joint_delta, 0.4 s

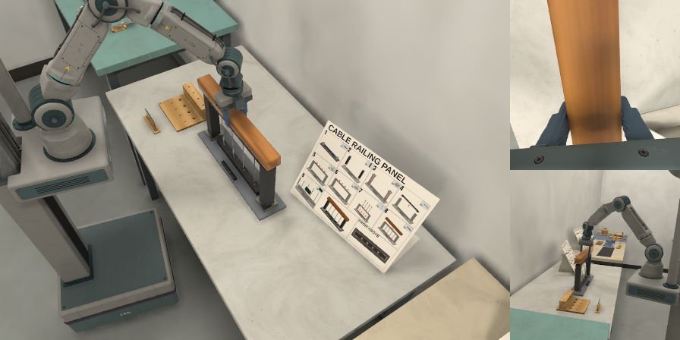R joints -6 35 -24 95 18 50 52, 598 -101 258, 4 -1 -100, 97 23 4, 52. Torso joints 604. Base. Camera 350 -1079 1220, 19 60 -77, 95 -31 0

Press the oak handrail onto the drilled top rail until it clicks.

R508498513533518447480487 B500500500
